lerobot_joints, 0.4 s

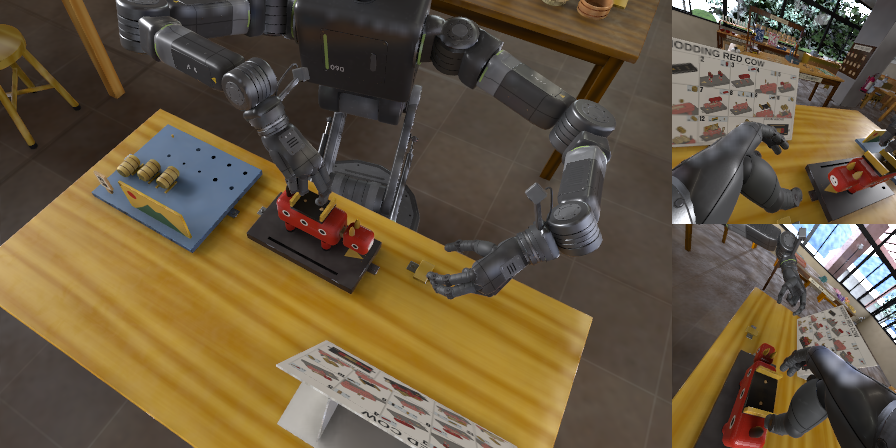R joints 121 30 -95 100 104 -54 7, 491 16 179, 3 3 -100, 44 90 4, 66, tips 15 7 125, 24 87 126, 7 88 126, -10 40 66, -21 39 59. L joints 84 66 -64 77 130 -63 8, 566 304 154, -18 -78 -60, -98 22 1, 58, tips 15 -10 124, 24 -83 125, 6 -83 125, -10 -40 66, -22 -39 60. Torso joints 187. Base. Camera 1017 228 900, -53 -15 -83, -29 96 1
{"right_j1.pos": 120.5, "right_j2.pos": 30.0, "right_j3.pos": -94.7, "right_j4.pos": 100.0, "right_j5.pos": 104.1, "right_j6.pos": -53.6, "right_j7.pos": 7.4, "right_grip.pos": 69, "right_thumb_x.pos": 15.1, "right_thumb_y.pos": 6.7, "right_thumb_z.pos": 124.6, "right_index_x.pos": 23.6, "right_index_y.pos": 87.5, "right_index_z.pos": 125.7, "right_middle_x.pos": 6.6, "right_middle_y.pos": 87.7, "right_middle_z.pos": 125.9, "right_ring_x.pos": -9.8, "right_ring_y.pos": 39.9, "right_ring_z.pos": 66.3, "right_little_x.pos": -21.5, "right_little_y.pos": 39.0, "right_little_z.pos": 59.1, "left_j1.pos": 84.0, "left_j2.pos": 65.8, "left_j3.pos": -64.1, "left_j4.pos": 77.5, "left_j5.pos": 130.1, "left_j6.pos": -62.6, "left_j7.pos": 7.7, "left_grip.pos": 61, "left_thumb_x.pos": 14.8, "left_thumb_y.pos": -10.1, "left_thumb_z.pos": 124.4, "left_index_x.pos": 23.6, "left_index_y.pos": -83.0, "left_index_z.pos": 125.4, "left_middle_x.pos": 6.2, "left_middle_y.pos": -83.3, "left_middle_z.pos": 125.0, "left_ring_x.pos": -9.9, "left_ring_y.pos": -40.0, "left_ring_z.pos": 66.0, "left_little_x.pos": -21.6, "left_little_y.pos": -39.5, "left_little_z.pos": 59.6, "t1.pos": 187.2, "forward.pos": 0.0, "left.pos": 0.0, "turn_left.pos": 0.0}

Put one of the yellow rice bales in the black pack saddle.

{"right_j1.pos": 124.5, "right_j2.pos": 46.8, "right_j3.pos": -99.7, "right_j4.pos": 113.1, "right_j5.pos": 97.1, "right_j6.pos": -54.4, "right_j7.pos": 19.6, "right_grip.pos": 77, "right_thumb_x.pos": 15.2, "right_thumb_y.pos": 2.3, "right_thumb_z.pos": 124.5, "right_index_x.pos": 23.5, "right_index_y.pos": 91.0, "right_index_z.pos": 125.6, "right_middle_x.pos": 6.6, "right_middle_y.pos": 91.1, "right_middle_z.pos": 125.9, "right_ring_x.pos": -9.8, "right_ring_y.pos": 39.9, "right_ring_z.pos": 66.3, "right_little_x.pos": -21.2, "right_little_y.pos": 39.1, "right_little_z.pos": 59.2, "left_j1.pos": 84.0, "left_j2.pos": 65.8, "left_j3.pos": -64.1, "left_j4.pos": 77.3, "left_j5.pos": 130.1, "left_j6.pos": -62.7, "left_j7.pos": 7.6, "left_grip.pos": 60, "left_thumb_x.pos": 14.6, "left_thumb_y.pos": -10.7, "left_thumb_z.pos": 124.4, "left_index_x.pos": 23.6, "left_index_y.pos": -83.2, "left_index_z.pos": 125.4, "left_middle_x.pos": 6.2, "left_middle_y.pos": -83.4, "left_middle_z.pos": 124.9, "left_ring_x.pos": -10.0, "left_ring_y.pos": -40.2, "left_ring_z.pos": 65.3, "left_little_x.pos": -21.6, "left_little_y.pos": -38.8, "left_little_z.pos": 59.8, "t1.pos": 187.0, "forward.pos": 0.0, "left.pos": 0.0, "turn_left.pos": 0.0}
